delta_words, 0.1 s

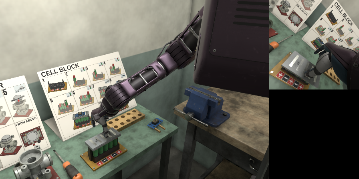R -120 510 647, 0 100 0, -67 0 74, 45, tips 13 0 105, 13 78 106, 5 37 58, -8 34 52, -18 33 46. Camera 1415, 1 47 89, 100 -2 0

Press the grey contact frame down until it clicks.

R left 9 down 5 away 9 close 1t500500500i500500500m500500504r500500502l500500503
